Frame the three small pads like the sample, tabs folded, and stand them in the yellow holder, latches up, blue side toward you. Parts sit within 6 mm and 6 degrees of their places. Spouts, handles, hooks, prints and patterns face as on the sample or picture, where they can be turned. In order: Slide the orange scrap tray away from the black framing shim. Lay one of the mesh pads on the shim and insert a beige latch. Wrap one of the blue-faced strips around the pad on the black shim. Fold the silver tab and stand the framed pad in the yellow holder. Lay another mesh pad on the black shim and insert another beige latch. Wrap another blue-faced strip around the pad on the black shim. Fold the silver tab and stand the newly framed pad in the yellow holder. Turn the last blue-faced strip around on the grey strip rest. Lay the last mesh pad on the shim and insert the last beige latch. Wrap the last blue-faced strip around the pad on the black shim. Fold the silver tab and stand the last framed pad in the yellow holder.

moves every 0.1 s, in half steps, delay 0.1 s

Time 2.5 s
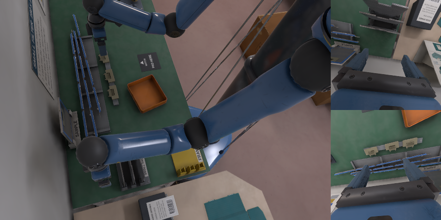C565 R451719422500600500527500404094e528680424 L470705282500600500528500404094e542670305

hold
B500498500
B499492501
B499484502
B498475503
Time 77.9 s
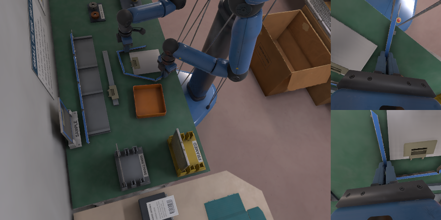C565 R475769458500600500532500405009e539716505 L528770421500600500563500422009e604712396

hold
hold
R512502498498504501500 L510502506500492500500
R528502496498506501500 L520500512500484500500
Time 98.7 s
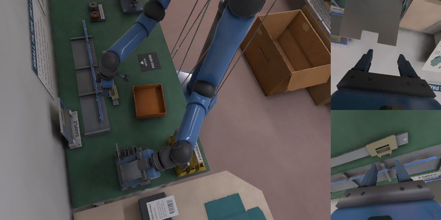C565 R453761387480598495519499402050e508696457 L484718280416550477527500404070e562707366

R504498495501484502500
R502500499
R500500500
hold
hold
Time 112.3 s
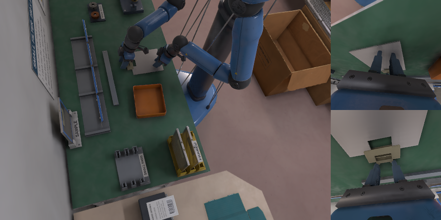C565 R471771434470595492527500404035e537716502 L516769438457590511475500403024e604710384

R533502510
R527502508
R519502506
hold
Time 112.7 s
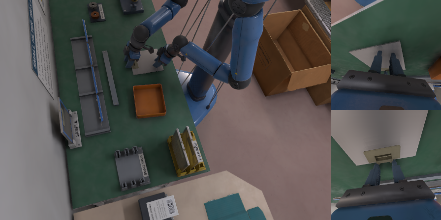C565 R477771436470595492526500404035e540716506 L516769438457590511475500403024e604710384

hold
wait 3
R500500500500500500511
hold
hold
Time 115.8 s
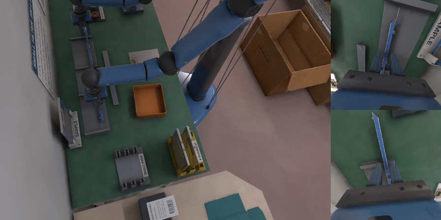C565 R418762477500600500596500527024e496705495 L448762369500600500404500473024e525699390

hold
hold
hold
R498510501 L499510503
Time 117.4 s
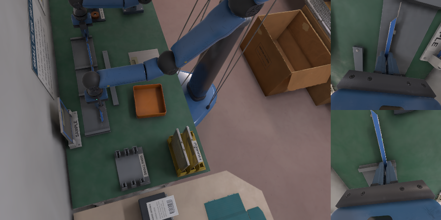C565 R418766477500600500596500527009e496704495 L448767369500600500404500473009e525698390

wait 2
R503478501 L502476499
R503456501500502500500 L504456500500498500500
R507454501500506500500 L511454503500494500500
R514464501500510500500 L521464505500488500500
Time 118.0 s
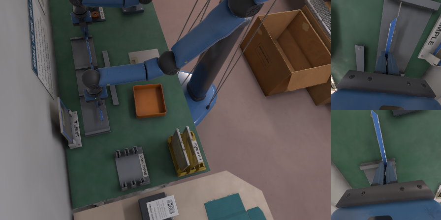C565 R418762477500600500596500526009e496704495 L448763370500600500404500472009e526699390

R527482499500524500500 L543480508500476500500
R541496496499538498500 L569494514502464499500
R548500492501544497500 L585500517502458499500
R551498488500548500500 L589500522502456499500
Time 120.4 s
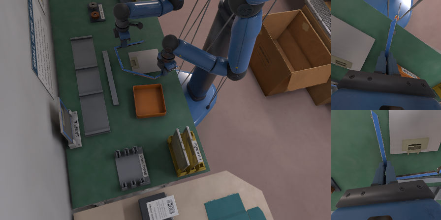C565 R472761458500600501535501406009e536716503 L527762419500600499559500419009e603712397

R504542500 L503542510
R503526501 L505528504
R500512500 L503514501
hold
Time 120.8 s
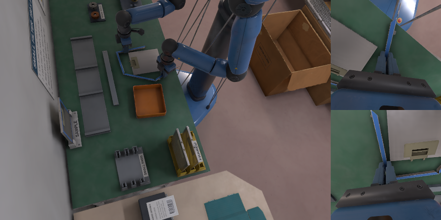C565 R473770458501600501533500406009e538716504 L527771422500600500564500423009e603712396

hold
R512502498498504501500 L511500508500492500500
R528500496 L521500514500484500500
R538500498500508500500 L524500519502478499500
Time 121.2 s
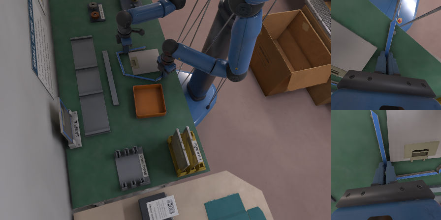C565 R474770457500600500533500406009e539716504 L528771422500600500566500425009e603712395

R538500499500508500500 L523500522502476499500
R537500500500510500500 L519500522502476499500
R532500501500510500500 L512500521502476499500
R526500502500508500500 L508500523502476499500
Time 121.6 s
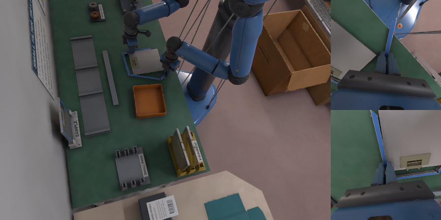C565 R483770457500600500529500404009e543716508 L533771427499600500578500437009e604711391

R523500504500506500500 L508500527502476499500
R523500504 L510500526502478499500
R521500505 L512500526502480499500
R514500504 L504500528502478499500
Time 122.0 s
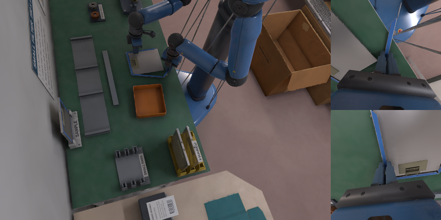C565 R488770458500600500526500403009e547716512 L535771432500600499587500451009e602712388

L492500532502476499500
L486500533502476499500
L484500534502476499500
L484500534502478499500
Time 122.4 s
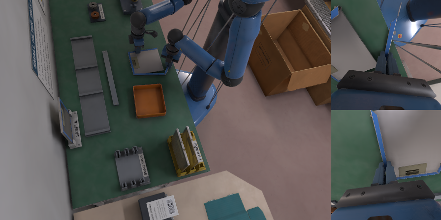C565 R490770458500600500526500403009e548716513 L534771438500600499595500467009e597713389

R500500500 L483500532502480499500
L486500528502482499500
R500500500498504501500 L487500526502484499500
L493500515
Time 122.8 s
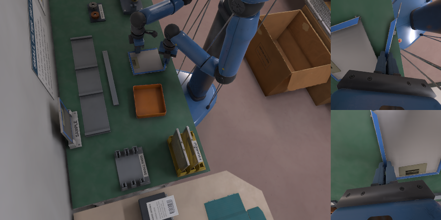C565 R490770458500600501526500403009e548716513 L530771445500600499598500483009e590715393

L495500507
L496500505503500501500
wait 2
R501500497497504499510 L497500506503502501510
hold
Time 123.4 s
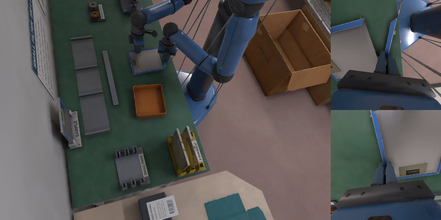C565 R490770459500600501526501403009e548716513 L529771447501600499599499487009e589715394

hold
L497500504
hold
R499500498500504500500 L498500501501500502500
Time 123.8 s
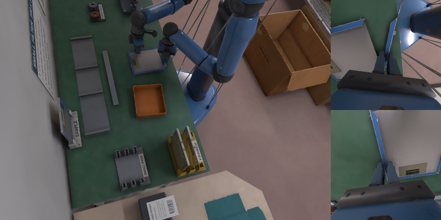C565 R490770458500600500526500403019e548716513 L529771447501600499599499487019e589715395

R500492500 L500490500
R500476500 L500474500
R505474504500496500500 L497472495500504500505
R508484511500488500500 L491486484500510500500
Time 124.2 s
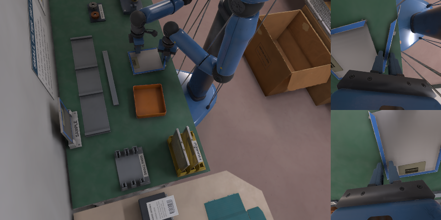C565 R490768458500600500524500403019e548716513 L529769447500600500599500487019e589715394

R514494526503474501500 L481496469500520500500
R521498539504460503500 L471498455500532500500
R531498544504450503540 L461498446500542500500
R539498547504444503540 L452498446500550500500
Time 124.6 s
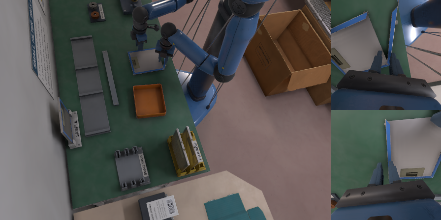C565 R493766464499600501542502409019e552715517 L525767441500600500596500472024e590715395

R547498540504440503540 L446500452498554501500
R558500530504440503534 L440500462498556501500
R568504520502440504500 L440502469498556501500
R576506511503440505500 L438502475498558501500
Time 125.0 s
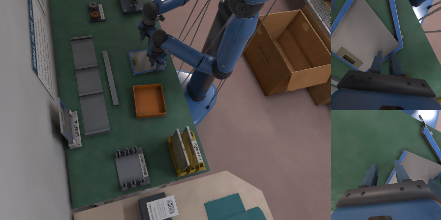C565 R504765472496600503577505437055e562711528 L513767430500600500578500437024e587716401

R582504503503440505500 L439502476500556500500
R581504501502442504500 L442500477500554500500
R570506503501450502500 L450502479498548501500
R554506502500462500500 L462504484498536501500
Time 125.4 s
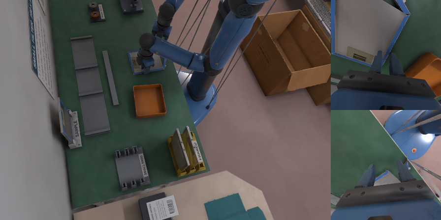C565 R521766474491600502597510478060e557705546 L500767425500600501544500410024e577716405

R537510500500476500500 L476508490500522500500
R520518498500488500500 L490516494500512500500
R509518500 L497516499500504500476
R502510499 L500508500
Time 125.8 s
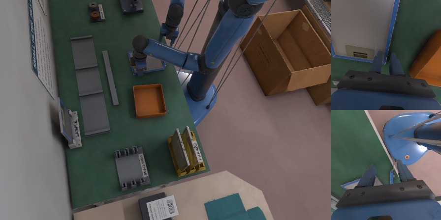C565 R529769474489599500599511499060e547703553 L494770422501600500526500403024e572716406

R500502500
hold
hold
hold
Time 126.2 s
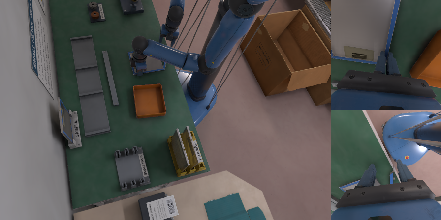C565 R529770474490599500599510499060e547703553 L494771422501600500526500403009e572716406

hold
hold
R488498500499492503500 L501500502498500501500
R477498499499484507500 L499500503496500500500
R465498499500476509500 L498500501495500498500
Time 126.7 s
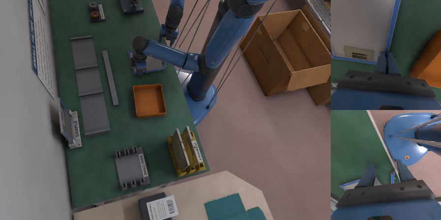C565 R528770474488599499599512503060e548703553 L494770422501600500526499403009e572716406

R455496497499470510500 L500500500495500498500
R451496495499468510500 L501500502495500498500
R454498491499466507500 L501502502496500500500
R458498489499466503500
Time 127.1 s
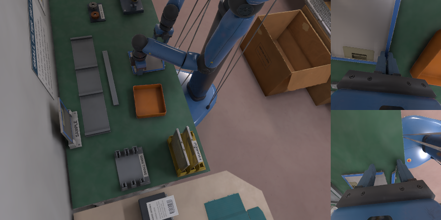C565 R518770473482598495595518525060e556703551 L494770423501600496526496404009e571716406

R461498487499468503500 L500502500497500499500
R468500488499472503500
R476502490500474500500
R482500487500466500500
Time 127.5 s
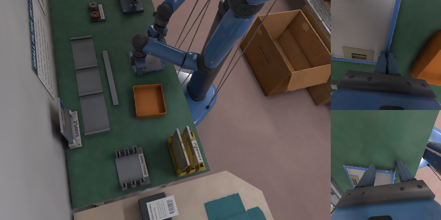C565 R511770471483598491587519546060e564705543 L494770423502600495526495404009e571716406

R486498483500458500500
R490498478498450501500
R493498474497444504500
R495498471497442504500
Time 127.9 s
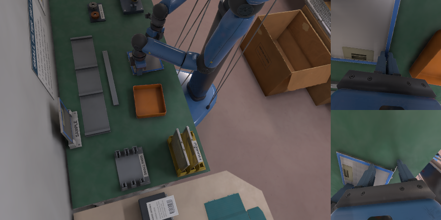C565 R509770468488599487566517573062e566706538 L494770422501600495528494404009e570716406

R496498468496442502500 L503502505
R501498468495442503500 L504502507
R506498469494442501500 L506502511
R512498473496442500500 L507502512
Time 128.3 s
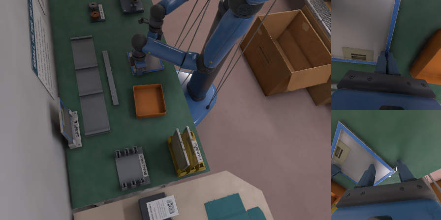C565 R510770464495599484529517594062e565708535 L494770422501600494527494404009e570716406

R515498473495444503500 L507502512
R515498473494448501500 L505502513
R515498473496454500500 L504502516
R512498473496464500500 L504502516
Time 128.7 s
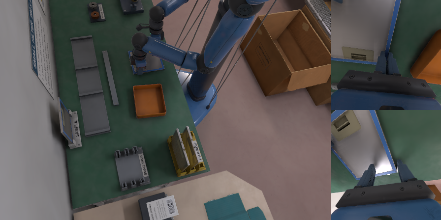C565 R514770461503599484489517598062e562709533 L494770423501600493526493404009e570716406

R507498471494476501500 L504502516
R504496477492486502500
R500496479489496501500
R496494489491504500500 L504502511
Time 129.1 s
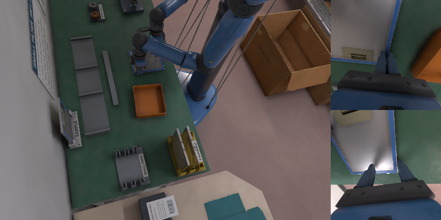C565 R515770459505599486474515595063e559710532 L494770423501600492524492403009e570716406

R491490496491510500500 L504502507
R489488508492514502500 L503502501
R487488523494518501500 L501502497
R489490526497516499500 L500500496
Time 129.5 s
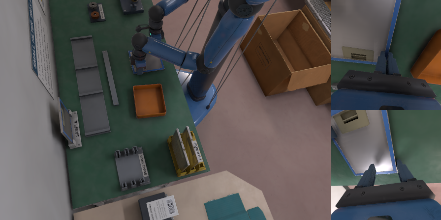C565 R513768461503598482481518597060e562710532 L494770423502600495526494404009e570716406

R493492520499512498500
R496496509500506500500
hold
R500500500
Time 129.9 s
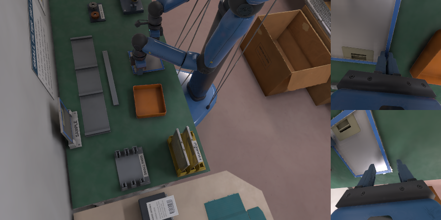C565 R512767464502598481489519597060e566708532 L494770423502600495526494404009e570716406

hold
hold
R493490513 L501482497501500502500
R487480526500500500534 L502460487
R477466538 L510450460502498508500
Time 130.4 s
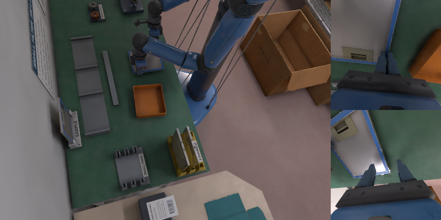C565 R510765466502598481488519597060e567708532 L494768422501600495526495404009e571716406

R468454545 L516448434503498514500
R462446539 L520446416504498516500
R460442531 L523444405503498519500
R464452522 L522444403503496521500
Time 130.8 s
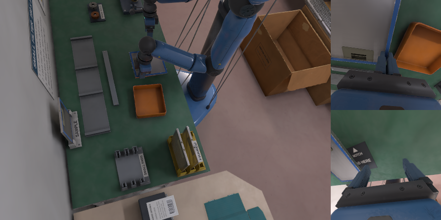C565 R503755475502598481489520597094e573708523 L498756407490600498528501404009e579716404

R472468515 L523444405502496520500
R484484509 L526444406502496520500
R496494502 L528444405503496521500
L531444406501496522500
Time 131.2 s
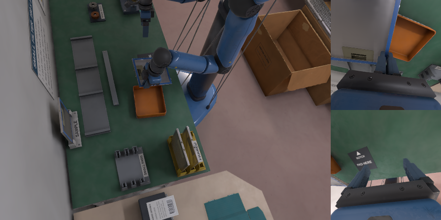C565 R498749478502598481489519597094e569711517 L503743386475597500530508405009e589716407

L533444407501496522500
L539444408499496523500
L540442410497496524500
L545444412497494524500
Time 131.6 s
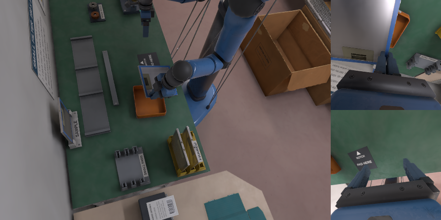C565 R499749477502598481489519597094e569711517 L512731366457591500530514406009e588715413

L550444413496494525500
L557442416493494529500
L562444423491494530500
L573448428488492532500
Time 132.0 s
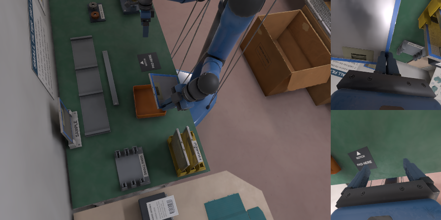C565 R498749477502598481489519597094e569711517 L523718347440579495531517406009e581716413

L579452432485492535500
L582460430482492537500
L582472425480492538500
L579484420479494541500
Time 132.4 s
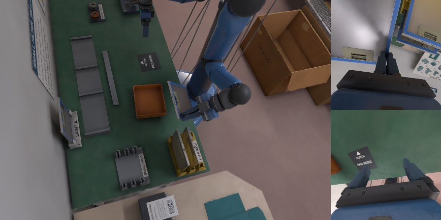C565 R498749477502598481489519597094e569711517 L541708332421559482532514406009e577716410

L577498415477496542500
L573512412477496542500
L567522411476496540500
L559528415477498538500
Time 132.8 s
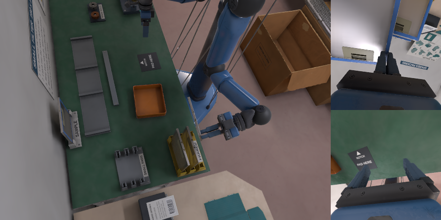C565 R499749477502598481489519597094e569711517 L557709314408528473531507405009e579716401

L548530426480498534500
L534526445484498525500
L523520462491498516500
L510510481496500509500
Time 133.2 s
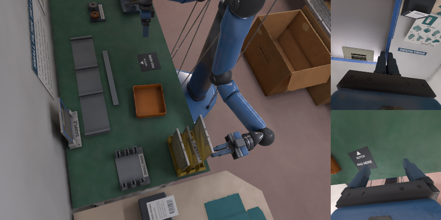C565 R499749477502598481489519597094e569711517 L567715300405503470530500405009e585715390

hold
hold
hold
hold
